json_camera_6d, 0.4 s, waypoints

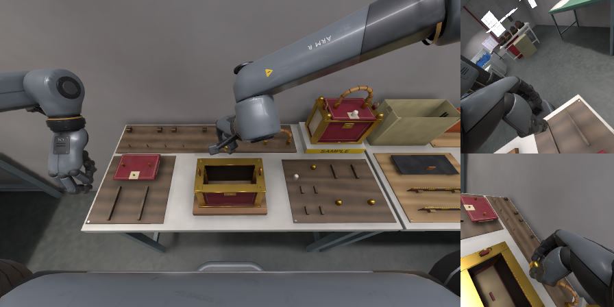R -7 -20 549, 1 57 82, -41 -74 53, 11, tips 16 34 123, 25 62 124, 6 60 124, -14 43 57. L -371 61 488, 0 57 82, -1 -82 57, 33, tips 16 -22 124, 26 -71 125, 6 -71 124, -13 -40 67. Base. Head 0 55. Camera 1404, 0 -57 -82
{"right": {"position": [-0.007, -0.020, 0.549], "rotation": [-0.911, 0.343, -0.230, -0.413, -0.744, 0.525], "gripper": 0.011, "thumb": [0.016, 0.034, 0.123], "index": [0.025, 0.062, 0.124], "middle": [0.006, 0.060, 0.124], "ring": [-0.014, 0.043, 0.057]}, "left": {"position": [-0.371, 0.061, 0.488], "rotation": [-1.000, 0.006, -0.001, -0.006, -0.823, 0.567], "gripper": 0.033, "thumb": [0.016, -0.022, 0.124], "index": [0.026, -0.071, 0.125], "middle": [0.006, -0.071, 0.124], "ring": [-0.013, -0.040, 0.067]}, "base": [0.000, 0.000, 0.000], "head": [-0.001, 0.960]}

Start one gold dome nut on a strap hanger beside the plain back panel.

{"right": {"position": [-0.082, -0.010, 0.537], "rotation": [-0.760, 0.534, -0.371, -0.650, -0.624, 0.433], "gripper": 0.000, "thumb": [0.019, 0.050, 0.117], "index": [0.024, 0.052, 0.121], "middle": [0.006, 0.054, 0.121], "ring": [-0.014, 0.043, 0.057]}, "left": {"position": [-0.370, 0.061, 0.488], "rotation": [-1.000, 0.007, -0.001, -0.006, -0.823, 0.568], "gripper": 0.033, "thumb": [0.016, -0.022, 0.124], "index": [0.025, -0.071, 0.125], "middle": [0.006, -0.071, 0.124], "ring": [-0.013, -0.040, 0.066]}, "base": [0.000, 0.000, 0.000], "head": [0.001, 0.960]}
